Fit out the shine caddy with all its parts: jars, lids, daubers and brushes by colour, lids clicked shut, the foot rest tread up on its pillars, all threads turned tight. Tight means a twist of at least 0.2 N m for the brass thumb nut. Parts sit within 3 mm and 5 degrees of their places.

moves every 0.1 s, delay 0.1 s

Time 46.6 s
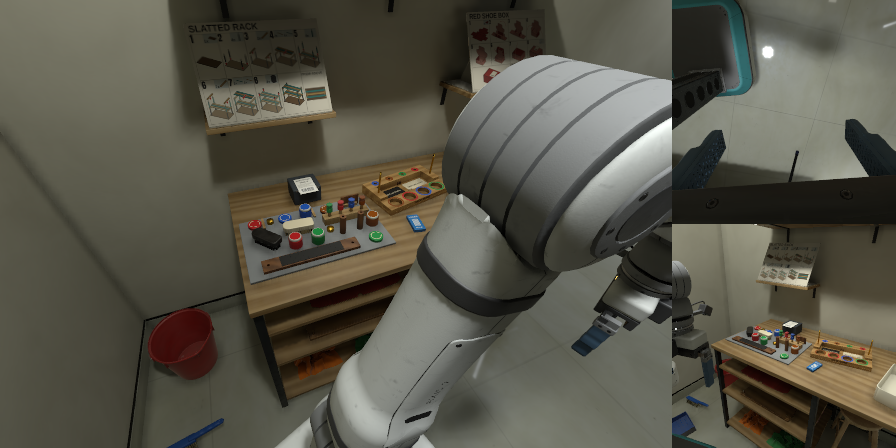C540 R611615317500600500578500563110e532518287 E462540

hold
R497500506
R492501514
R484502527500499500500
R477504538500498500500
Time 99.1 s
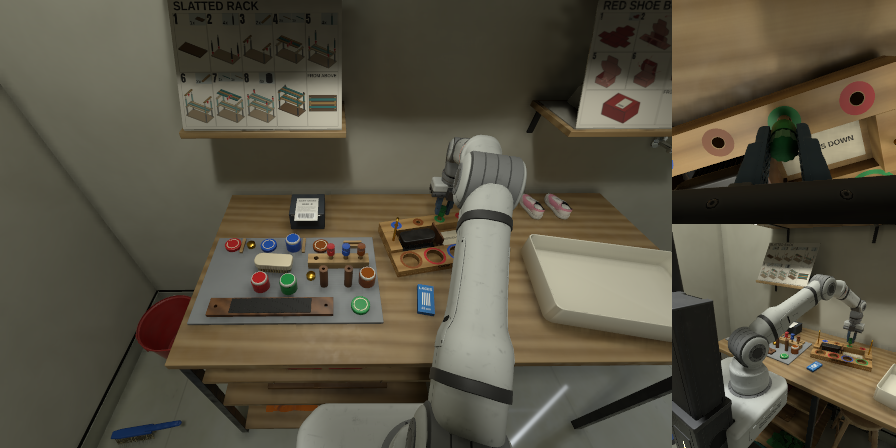C544 R589663433500600500600500496022e564571350 E500544

hold
hold
R500500500500500500511
hold
hold
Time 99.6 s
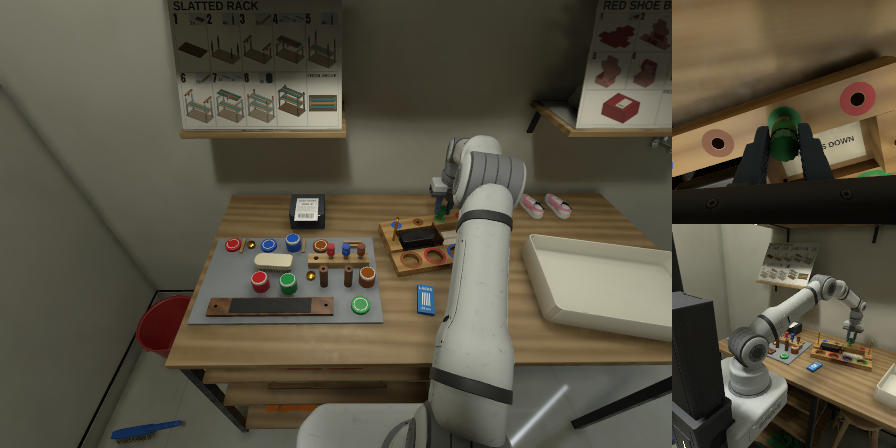C544 R589663433500600500600500496029e564571350 E500544

hold
hold
hold
hold
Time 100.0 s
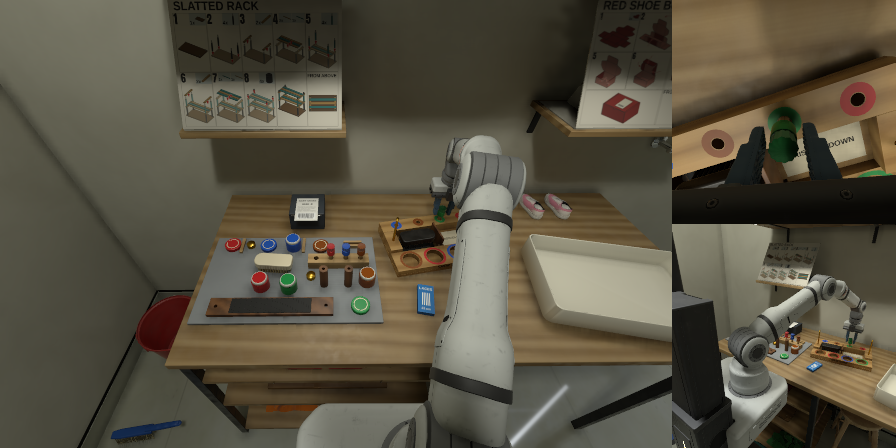C544 R589663433500600500600500496033e564571350 E500544

hold
hold
hold
R500484500
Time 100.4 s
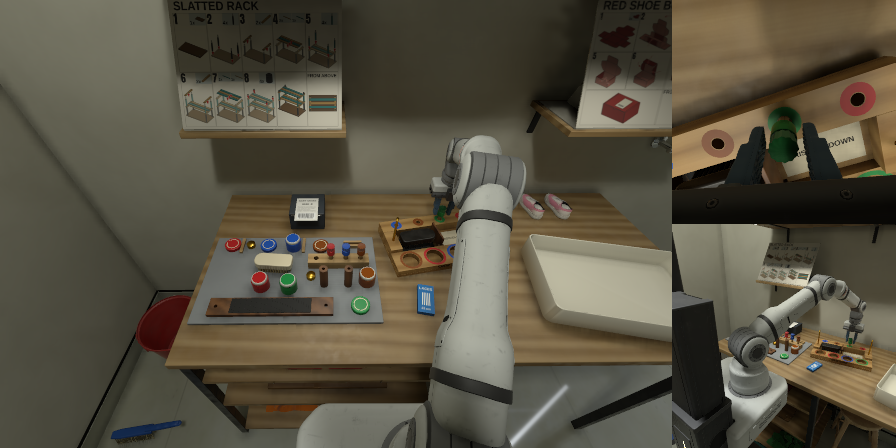C544 R589663433500600500600500496033e564571350 E500544

R499469499
R491455495500498500500
R480455489500495500505
R466462483500491500500
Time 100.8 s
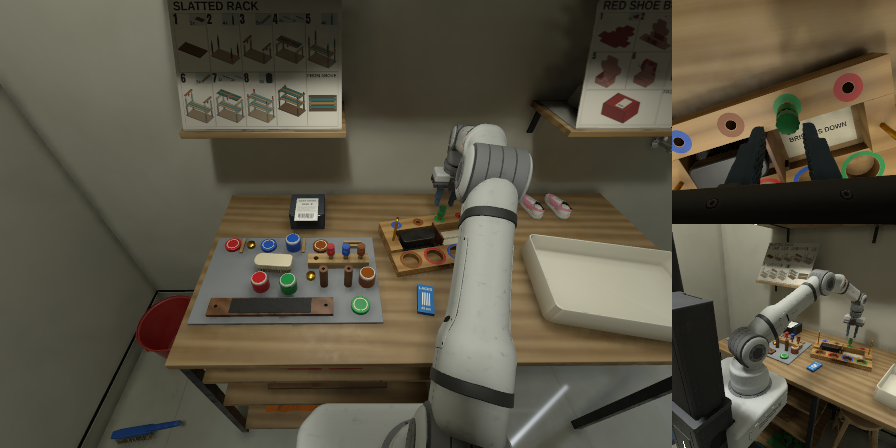C544 R586651432500600500600500498033e563566347 E500544

R456473477500487500500
R450484474499484500500
R448491473499482500500
R448496473499481501500
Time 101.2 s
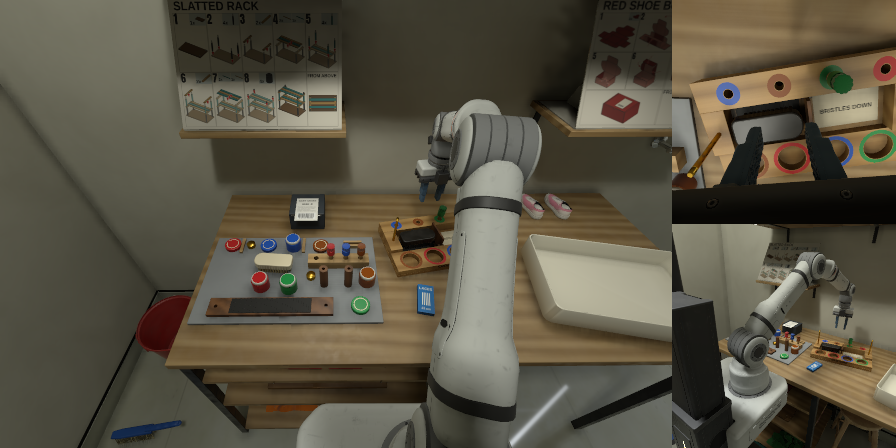C544 R569641423501600500599499516038e554550339 E500544

R448498473500481501500
R449500474500480500500
R450501474500480500500
R450501474499480500500
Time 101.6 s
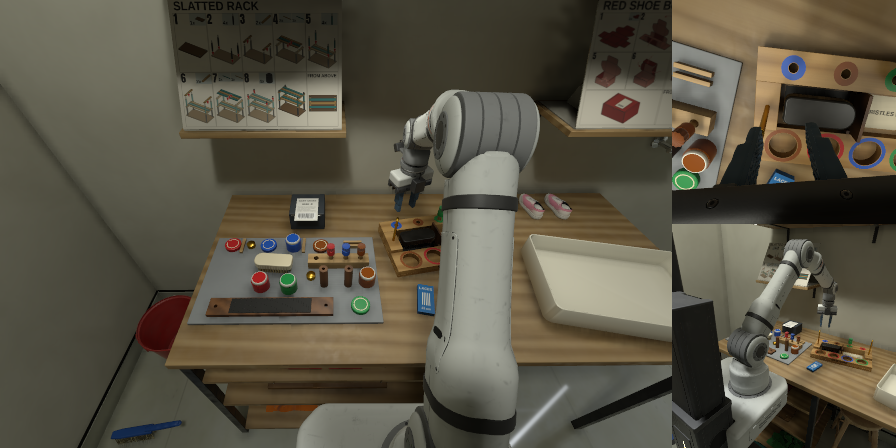C544 R548640412501600500590499543038e544540330 E500544

R450500474499481501500
R448502474499481501500
R448504474500481500500
R449509474500483500500
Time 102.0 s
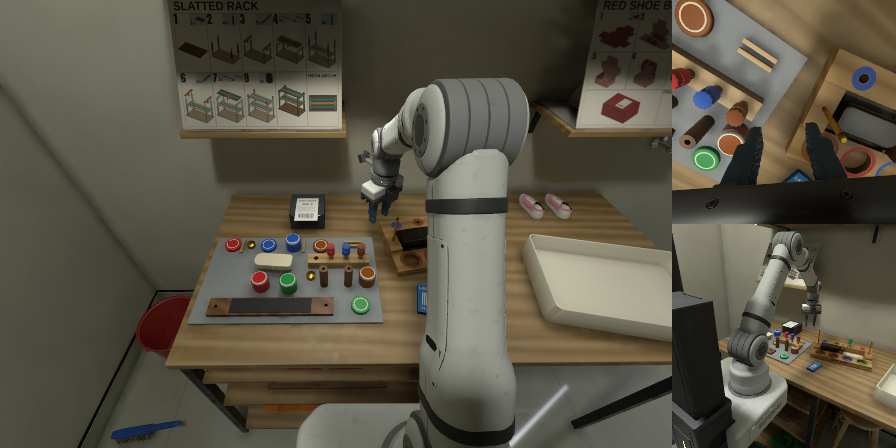C544 R528641401500600500576500565038e535534324 E500544

R453513475500486500500
R463519480500490501500
R473523486500493501500
R485522492
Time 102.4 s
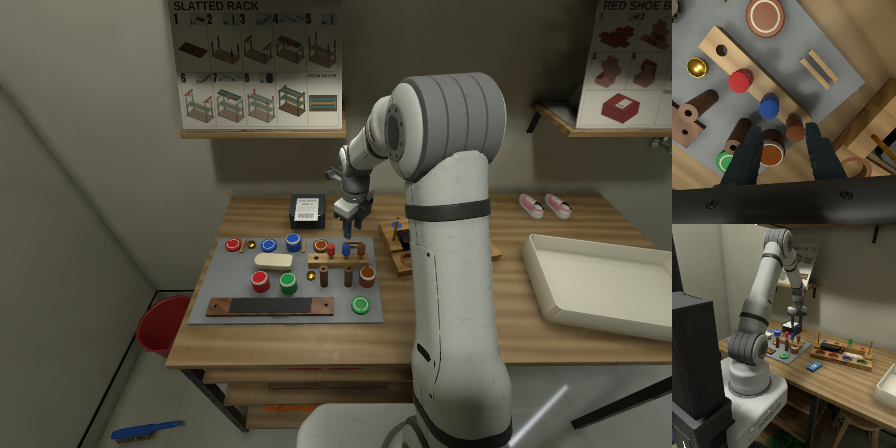C544 R511647392500600500562500578038e527532320 E500544

R493517497499499500500
R499509500
hold
R500500500
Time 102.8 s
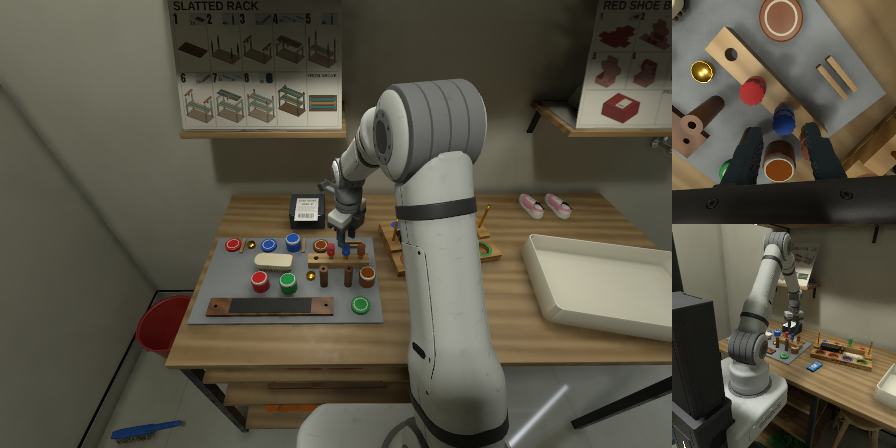C544 R508653391500600499561500579038e524534322 E500544

hold
hold
R500508499
R500517499
R500523499
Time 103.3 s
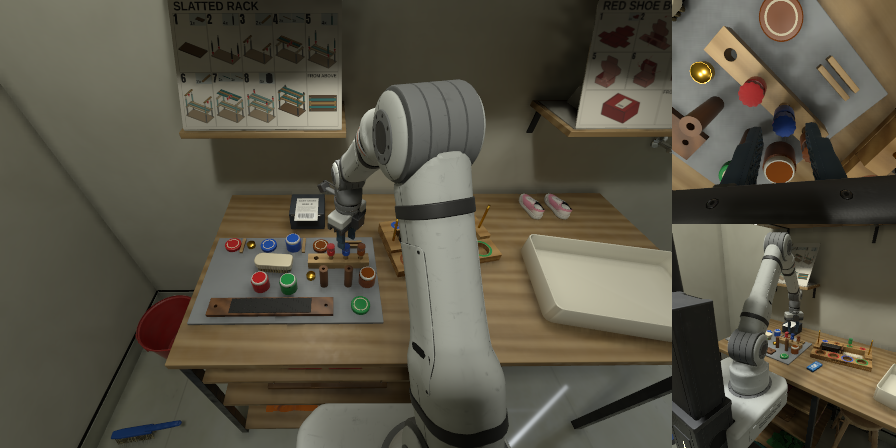C544 R508655391500600499561500579038e524535323 E500544

R500522500
R500517500
R500511500
R500505500
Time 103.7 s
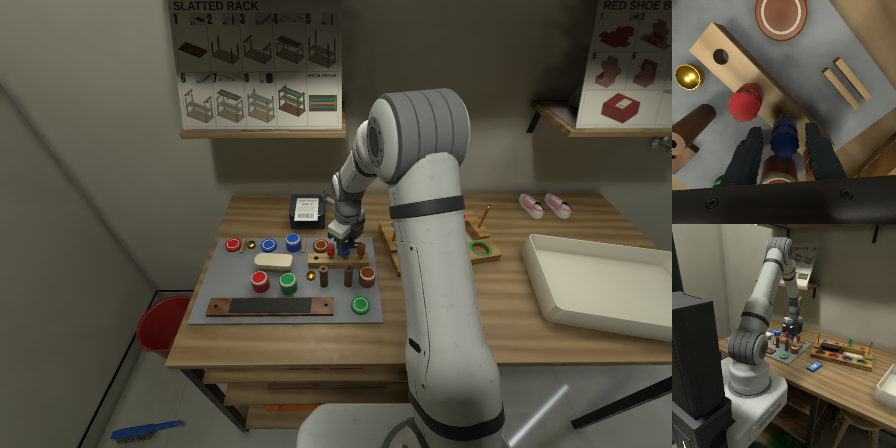C544 R508663391500600499561500579038e523538327 E500544

hold
hold
R500500500500499500474
hold
hold
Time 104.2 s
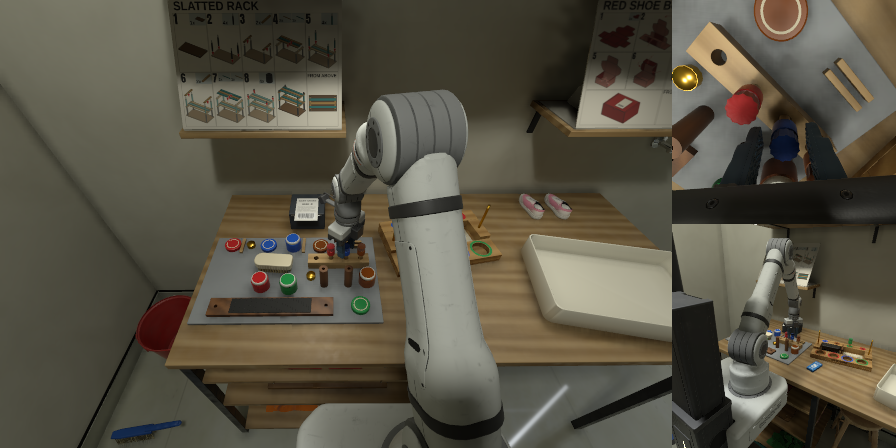C544 R508664391500600499561500580038e523539328 E500544

hold
hold
hold
hold
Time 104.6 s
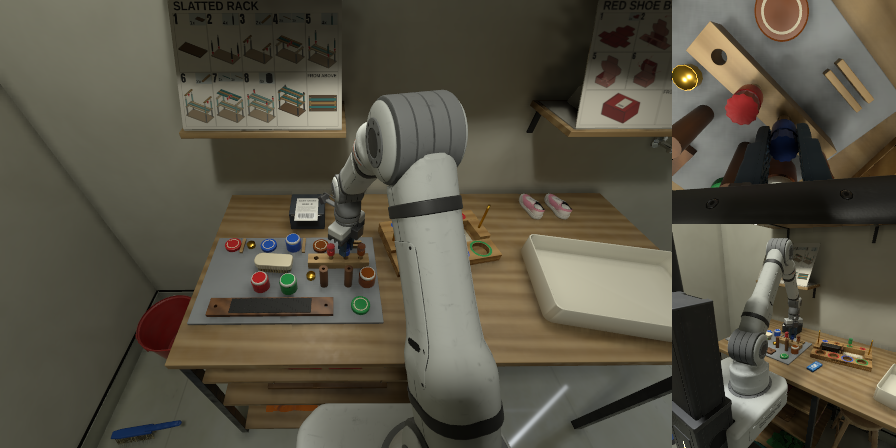C544 R508664391500600499560500580022e523539328 E500544

hold
R500494499
R500486499
R500476500
R501468501
R504458502500502500500
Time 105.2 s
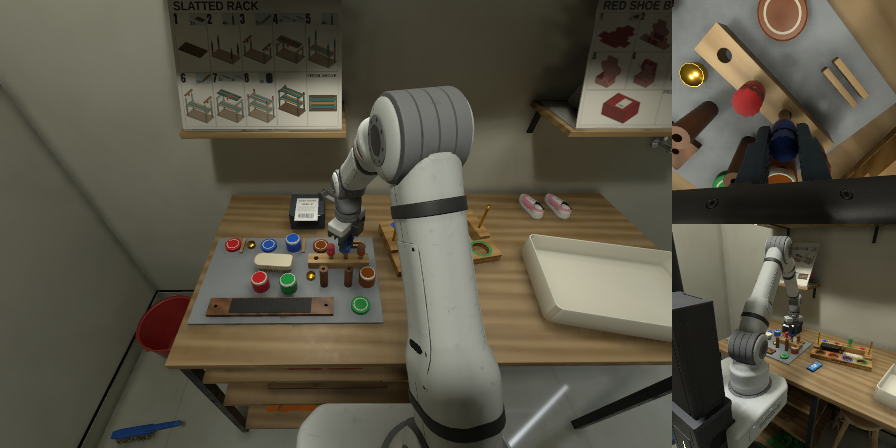C544 R508659391500600499560500580022e524537325 E500544

R508451505500504500500
R517455514500508500500
R526466522500512500500
R532484526500516500500
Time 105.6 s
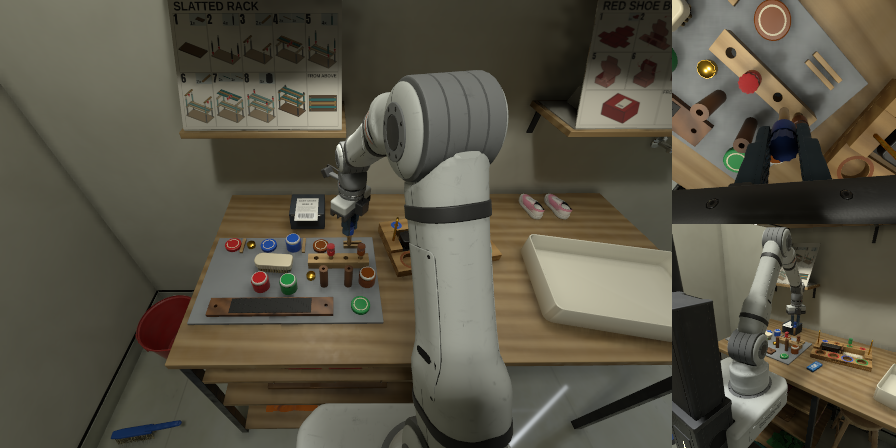C544 R511641394500600500565500576022e527531318 E500544

R533497525500518500500
R531505524500519500500
R529507524500520500500
R529508523500519499500
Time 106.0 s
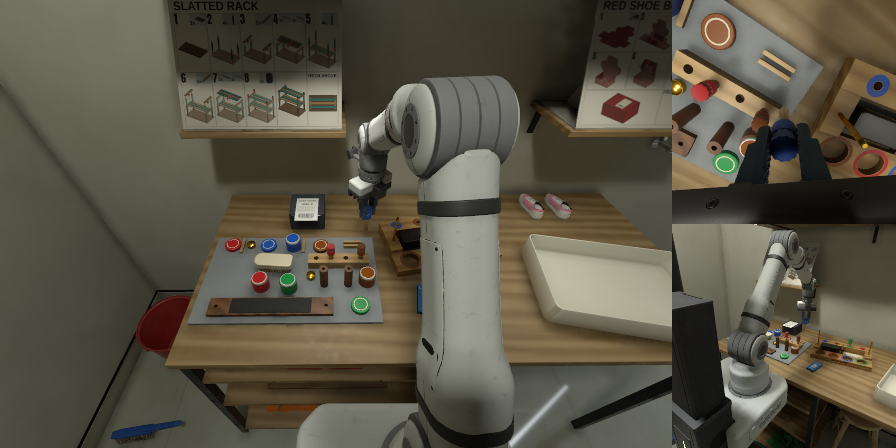C544 R524638404500600499581501559022e533534323 E500544

R529508522500519499500
R529509523500519500500
R530509523500519500500
R531510525501518500500
